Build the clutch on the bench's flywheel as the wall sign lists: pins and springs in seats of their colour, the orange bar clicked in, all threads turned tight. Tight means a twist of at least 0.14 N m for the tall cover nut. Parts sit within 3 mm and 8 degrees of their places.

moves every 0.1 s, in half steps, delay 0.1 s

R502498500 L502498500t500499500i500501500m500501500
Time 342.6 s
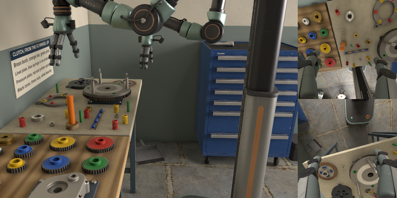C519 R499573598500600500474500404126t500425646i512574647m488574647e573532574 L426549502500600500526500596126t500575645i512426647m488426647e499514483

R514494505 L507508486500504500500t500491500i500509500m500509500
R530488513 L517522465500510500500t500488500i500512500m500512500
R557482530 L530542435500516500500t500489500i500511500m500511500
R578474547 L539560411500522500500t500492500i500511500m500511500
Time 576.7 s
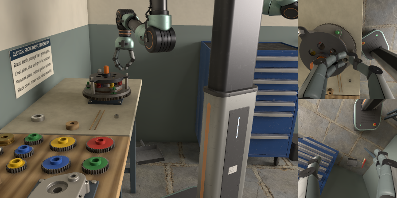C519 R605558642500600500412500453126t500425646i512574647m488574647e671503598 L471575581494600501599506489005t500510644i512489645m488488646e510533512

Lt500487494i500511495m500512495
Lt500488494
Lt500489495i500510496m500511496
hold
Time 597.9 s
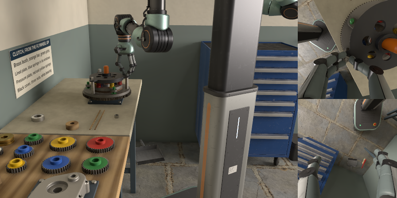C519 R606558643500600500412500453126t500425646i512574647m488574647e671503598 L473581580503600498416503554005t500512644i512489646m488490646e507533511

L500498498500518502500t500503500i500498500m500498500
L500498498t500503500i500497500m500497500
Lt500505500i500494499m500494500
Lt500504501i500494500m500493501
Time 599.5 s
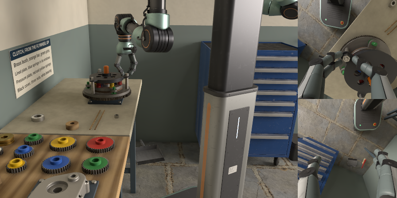C519 R606558643500600500412500453126t500425646i512574647m488574647e671503598 L473580579502600502426502433023t500520645i512480647m488480647e507532507

L504498498500378500500
L504498498502378500500
L504498498502378500500
L504500498500376500500
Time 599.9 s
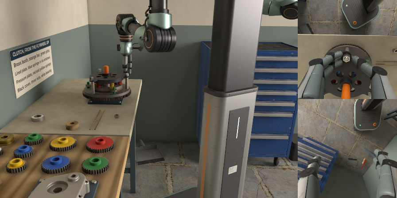C519 R605558643500600500412500453126t500425646i512574647m488574647e671503598 L474580579500600503503503400023t500520645i512480647m488480647e510532507

L502500500500376500500
L502500502500378500500
L502498500500378500500
L500498500500380500500
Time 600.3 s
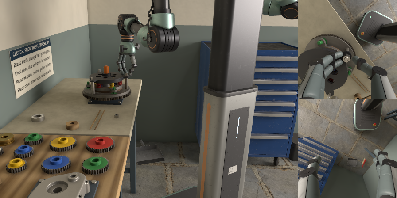C519 R606558643500600500412500453126t500425646i512574647m488574647e671503598 L475580579498600501580503440023t500520645i512480647m488480647e513532509

L500498502500378500500
L500500502500380500500
L498500502500380500500
L498500500500380500500
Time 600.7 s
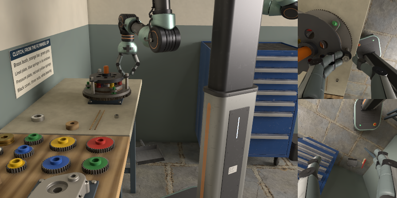C519 R606558643500600500412500453126t500425646i512574647m488574647e671503598 L475580580498600499598503521023t500520645i512480647m488480647e514533511

L496500500500382502500
L496500500500388502500t500496500i500505500m500505500
L498498498500412500500
L498498498502440500500t500496500i500506500m500505500
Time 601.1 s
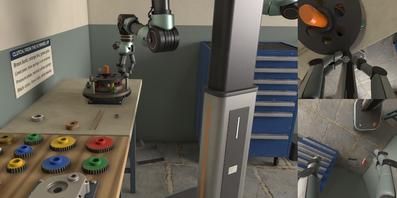C519 R606558643500600500412500453126t500425646i512574647m488574647e671503598 L474580580499600497549503587021t500520645i512481647m488481647e513533513

L500500498502472500500t500496500i500505500m500505500
L500500498500498500500t500499499i500502499m500503499
L500498498500526500500t500488495i500509496m500511496
L502498498500552500500t500478488i500518491m500519491
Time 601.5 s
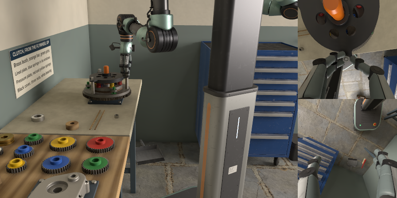C519 R605558642500600500412500453126t500425646i512574647m488574647e671503598 L474580580499600497525503597011t500515645i512487647m488486647e512533512

L502498498500584500500t500472483i500523488m500524487
L502498498500606500500t500476486i500520490m500519490
L502496496502614500500t500481490i500517492m500515493
L502496496502618500500t500477487i500520490m500518491
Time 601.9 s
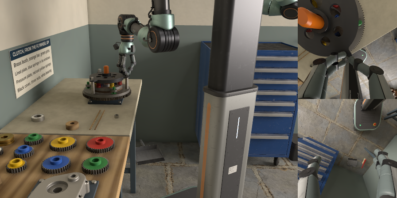C519 R606558643500600500412500453126t500425646i512574647m488574647e671503598 L475581580498600497571503570004t500511643i512489645m488490645e513533512

L500498496500620500500t500474484i500523488m500521489
L500498496500622500500t500478488i500519491m500517492
L498496496500624500500
L498496496500624500500t500475486i500522490m500520491
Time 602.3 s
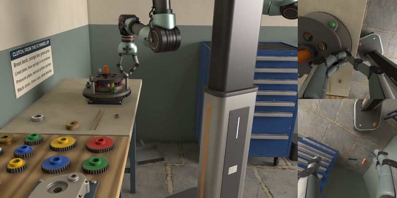C519 R605558642500600500412500453126t500425646i512574647m488574647e671503598 L475581579497600500600503493004t500511643i512489645m488490645e514532510

L498498496500624500500t500472483i500524488m500522489
L498498496500622498500t500471482i500525487m500523488
L498498498500622498500t500472483i500524488m500522489
L496498498500622500500t500474484i500523488m500521489
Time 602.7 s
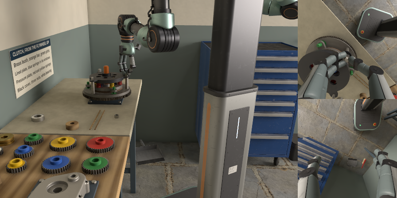C519 R605558642500600500412500453126t500425646i512574647m488574647e671503598 L474581579498600502557503418004t500511643i512490645m488490645e512532508

L496498498500624500500t500475485i500522489m500520490
L496498500500624500500t500476486i500521489m500519491
L498498500500622500500m500518491
L498498500500622500500t500476487i500520490
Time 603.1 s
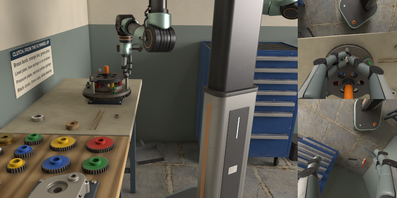C519 R606558642500600500412500453126t500425646i512574647m488574647e671503598 L474581579501600503474503404004t500511643i512490645m488490645e508532506

L498498502500620500500
L498498502500618500500
L500498502500618500500
L500498502500616500500t500478488i500519491m500516492
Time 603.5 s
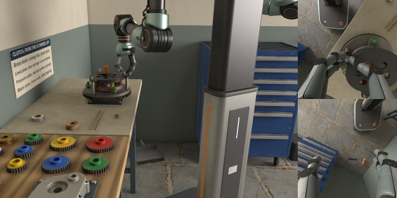C519 R605558642500600500412500453126t500425646i512574647m488574647e671503598 L473581579503600501409503458004t500511643i512490646m488490645e506532508

L500498502500616500500
L502498502500616500500t500480490i500517492m500514494
L502498500500602500500t500491496i500508497m500507497
L502498500502574500500t500501500i500500499m500499500
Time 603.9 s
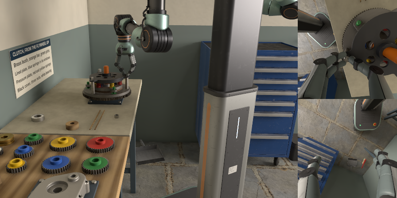C519 R605558643500600500412500453126t500425646i512574647m488574647e671503598 L473581580503600499408503539004t500511643i512489646m488490645e507533510

L500498498502528500500t500502500i500499500m500498500
L500496498500482500500t500503500i500498500m500498500
L500496496500438500500t500503500i500497500m500497500
L498496496500406502500t500503500i500497500m500497500
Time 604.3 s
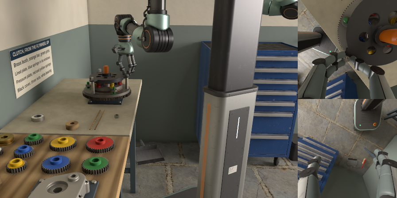C519 R606558643500600500412500453126t500425646i512574647m488574647e671503598 L473581580503600498420503560010t500514644i512487646m488488646e507533511

L498496494500390500500t500501500
L500498494500382500500i500498500
L500498494500382500500m500498500
L502498494500382500500t500502501i500498500m500497500
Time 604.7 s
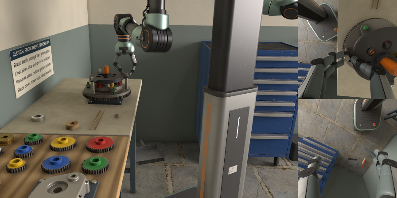C519 R606558643500600500412500453126t500425646i512574647m488574647e671503598 L473580579503600500400503491015t500516644i512484646m488485646e507532509

L502500494500382500500i500498500
L502502496500380500500t500502501i500500501m500499500
L502502496500396500500t500497501i500504501m500503501
L502502498500422500500i500505500
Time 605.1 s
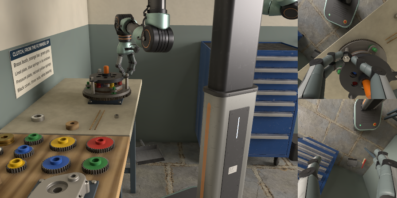C519 R606558643500600500412500453126t500425646i512574647m488574647e671503598 L473580579501600502441503419019t500518645i512482646m488482646e508532507

L502500498500454500500t500496500i500506499m500504500
Lt500495500i500506500m500505500
L500498498500508500500t500499500i500501500m500501500
L498500498500534500500t500482491i500513494m500515494
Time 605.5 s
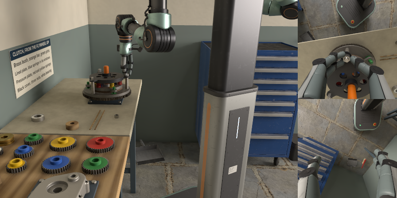C519 R606558643500600500412500453126t500425646i512574647m488574647e671503598 L474581579500600502476502403011t500514646i512487647m488486647e509532507

L498500498500564500500t500468479i500525486m500526486
L496498498502594500500t500465475i500527484m500529483
L498496500502610500500t500467477m500525486
L498496502500614500500t500466475i500528483m500527484
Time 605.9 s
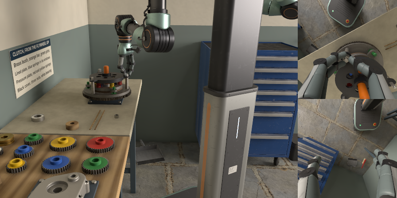C519 R605558643500600500412500453126t500425646i512574647m488574647e671503598 L473581579502600502438503422004t500511644i512490645m488490645e508532507

L500496502500602500500t500465474i500530482m500529483
L500496502500576500500t500464473i500531481
L500496500500546502500
L502496498500520502500
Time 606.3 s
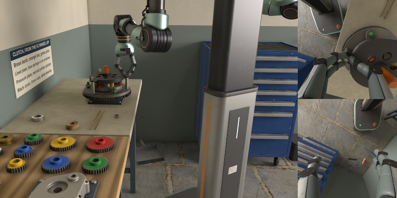C519 R605558643500600500412500453126t500425646i512574647m488574647e671503598 L473581579503600501402503480003t500510644i512490645m488490645e506532508

L502496498
hold
hold
L502496498500510500500
L502496500500526500500
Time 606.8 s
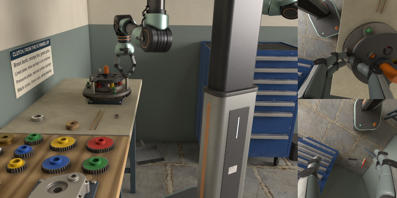C519 R605558643500600500412500453126t500425646i512574647m488574647e671503598 L473581579503600500401503489004t500511644i512490645m488490645e507532508

L502496500500538502500
L502496500500542502500
L502496498500532502500
L502496498500518500500
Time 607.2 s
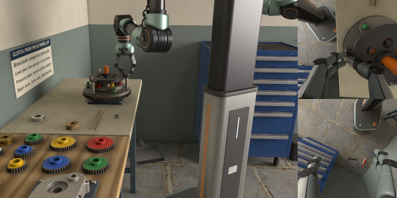C519 R605558643500600500412500453126t500425646i512574647m488574647e671503598 L473581580503600500401503511004t500511644i512489645m488490645e507533509

hold
hold
Lt500473483i500523488m500521489
Lt500491496i500507497m500506497
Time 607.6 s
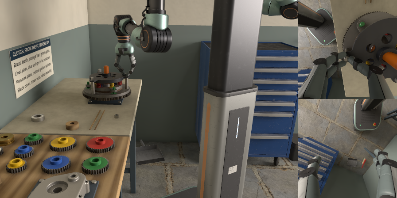C519 R605558643500600500412500453126t500425646i512574647m488574647e671503598 L473581580504600500402504518004t500511644i512489645m488490645e506533509

Lt500501500i500499500m500499500
Lt500502500i500498500m500498500
Lt500502500i500497500m500497500
Lt500502500m500497500
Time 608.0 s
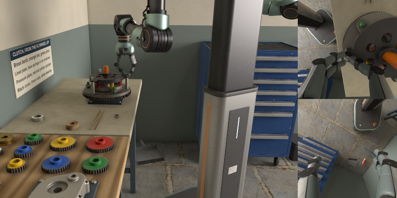C519 R605558643500600500412500453126t500425646i512574647m488574647e671503598 L473581580503600500402503519010t500514644i512486646m488488645e507533509

hold
Lt500500499m500498500
L498494498
L498478498
L500464494500498500500t500504500i500496500m500496500
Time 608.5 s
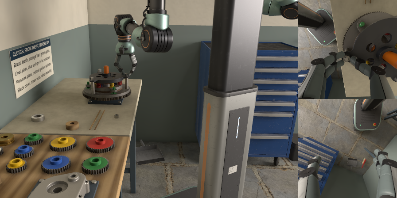C519 R606558643500600500412500453126t500425646i512574647m488574647e671503598 L473580580503600499402503519013t500515644i512485646m488485646e507533510

L501470480500494500500t500505501i500495500m500495500
L502488458500486502500t500505502i500495501m500495501
L499516424500472502500
L496540394500458502500t500502501
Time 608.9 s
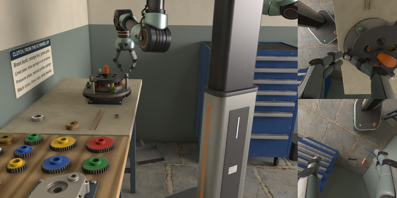C519 R605558643500600500412500453126t500425646i512574647m488574647e671503598 L473575576502600500401503514021t500520645i512481646m488481646e505532505

L491556376500450500500i500499500
L485562374502446500500t500501500
L483566377500446502500
L484566381500448502500
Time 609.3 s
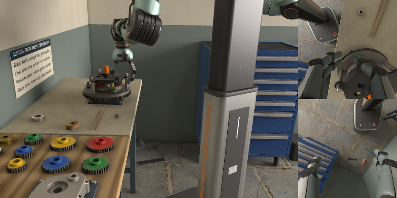C519 R606558642500600500412500453126t500425646i512574647m488574647e671503598 L472586553501600500402501481025t500521646i512479647m488480646e493518477

L482568381500448502500
L482564389500450502500
L487552410500460502500
L490536438500472500500
